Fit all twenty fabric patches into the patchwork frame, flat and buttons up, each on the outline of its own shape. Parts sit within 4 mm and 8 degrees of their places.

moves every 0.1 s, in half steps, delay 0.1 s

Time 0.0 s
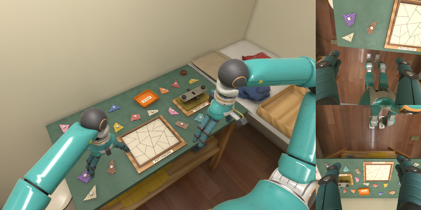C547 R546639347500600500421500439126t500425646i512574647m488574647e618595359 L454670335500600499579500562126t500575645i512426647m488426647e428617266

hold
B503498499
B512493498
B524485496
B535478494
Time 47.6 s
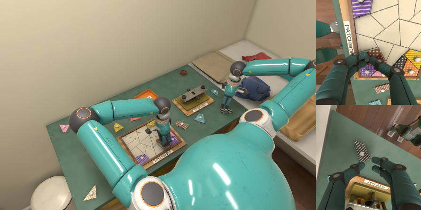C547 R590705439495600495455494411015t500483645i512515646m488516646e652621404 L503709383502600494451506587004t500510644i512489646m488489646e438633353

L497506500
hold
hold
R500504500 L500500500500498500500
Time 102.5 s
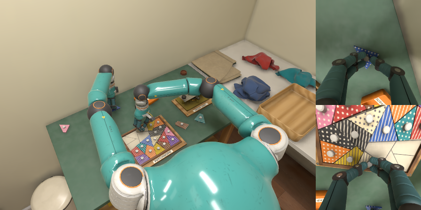C547 R478712405496600495433494426004t500490644i512511646m488510646e555651414 L432716447500600495493505600008t500512645i512487647m488487647e442650377

L498502499t500495498i500504498m500503498
R500498500t500502499i500499500m500498499 L500470500i500504499m500503499
Rt500497500i500503500m500502499 L501438498
Rt500494501i500505501m500505500 L501450498
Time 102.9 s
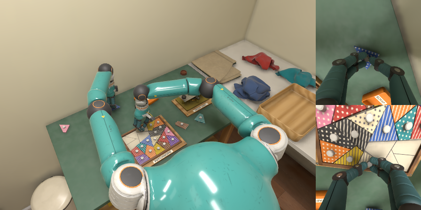C547 R477712406496600495433494426004t500489645i512511646m488511646e555651414 L432712447500600494494506600005t500510644i512489646m488489645e442649377

R500498500t500494501i500505501m500505500 L498484499t500496499
hold
Li500504499
R500496500 L501498498m500503499
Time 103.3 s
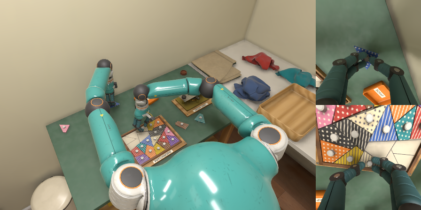C547 R477712406496600495433494426015t500483645i512516647m488515646e555651414 L432708447500600494494506600004t500510645i512489646m488489646e441646376

R503480500 L506494492500502500500t500496498m500504499
R509466502502492501500 L512490482500508500500
R538468510502464501500 L521488468500514500500
R572478520500434500500 L529488454500520500500
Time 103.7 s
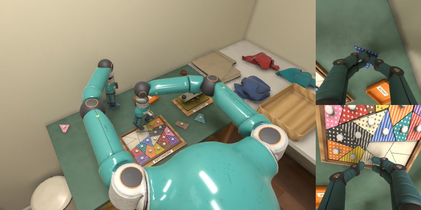C547 R479707406496600496438494422016t500483645i512516647m488516646e556649414 L434707444500600494498506600004t500510644i512489646m488489646e437645374

R592486523498416499500 L539490442500526500500e440474454
R598490523498410499500 L546492431500528500500
R601492525500406500500 L549494424498532499500
R598492525500408500500 L549492427498532499500
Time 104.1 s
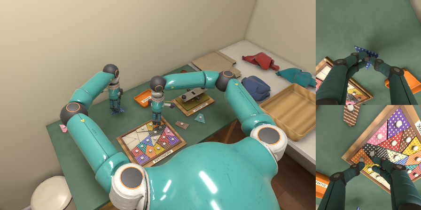C547 R499704411499600494496494400016t500483645i512516647m488516646e572647420 L443705431498600495518506598004t500510644i512489646m488489646e424639364

R598496525498408499500 L551498425498532499500
R599498524500406497500 L551500425498534499500
R599500524501406498500 L551502425498534499500
R599500524500408500500 L551504428498532499500
